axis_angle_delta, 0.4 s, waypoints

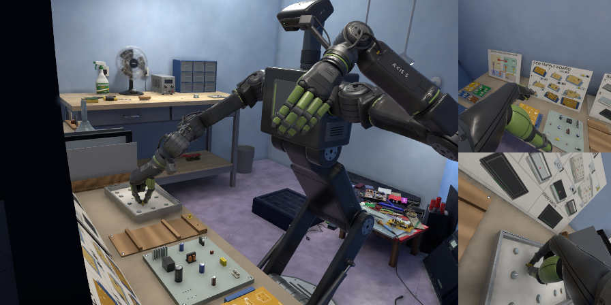R 547 -167 31, -8 -20 -98, 92 -39 0, 0, tips 15 38 125, 16 56 126, 7 45 64, -10 41 58, -22 41 52. L 438 329 388, 36 -42 -83, -76 -65 1, 96, tips 15 12 123, 21 -106 124, 4 -106 125, -13 -107 122, -28 -104 102. Base. Camera 919 828 513, -55 -78 -29, -82 56 5

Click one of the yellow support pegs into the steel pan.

right position: 0.1 0.0 0.0; thumb: 0.1 0.6 -0.2; index: 0.1 -0.6 -0.2; middle: 0.0 -0.1 0.0; ring: 0.0 0.0 0.0; little: 0.0 0.0 0.0
left position: 0.0 0.0 0.0
base: 0.0 0.0 0.0
